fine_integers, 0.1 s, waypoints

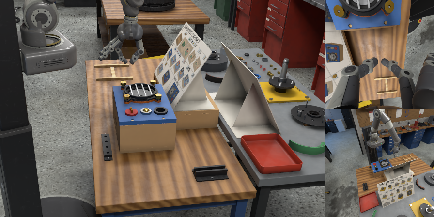R 470 108 1029, -4 1 -100, -88 46 4, 7, tips 0 -16 176, 30 123 158, 0 14 178, -30 125 157. Base. Camera -311 -1429 1694, 47 74 -47, 86 -52 5
46981,10775,102852,16088,-26630,-532,729,0,-1648,17578,3034,12317,15843,0,1410,17814,-3034,12489,15677,0,0,0

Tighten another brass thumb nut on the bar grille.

46743,10594,103002,15989,-26750,-564,695,0,-1659,17559,3034,12507,15691,0,1445,17780,-3034,12524,15700,-1261,20,-383
